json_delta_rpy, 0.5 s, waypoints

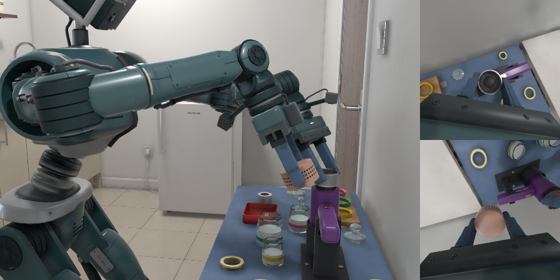R 555 -286 228, 45 -5 -89, 9 100 -1, 56. L 615 -113 182, 48 -29 -83, -53 -85 -1, 46. Base. Camera 544 -1045 435, -18 96 -20, 98 18 0

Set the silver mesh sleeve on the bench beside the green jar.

{"right": {"position": {"x": -0.1, "y": -0.1, "z": 0.2}, "grip": 0.43}, "left": {"position": {"x": -59.6, "y": 21.8, "z": 31.2}, "grip": 0.40}, "base": {"forward": 0.0, "left": 0.1, "turn_left": 0.0}}
